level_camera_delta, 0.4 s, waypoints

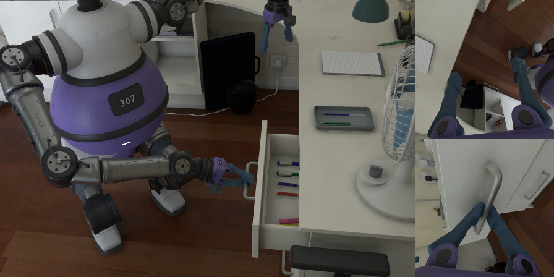R 60 941 889, 91 41 4, -42 91 6, 2. L 177 704 1263, 0 100 0, -81 0 -59, 100. Camera 1000, -4 65 75, 100 6 0

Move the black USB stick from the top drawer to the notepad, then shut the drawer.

R374500520500500500498 L500500500
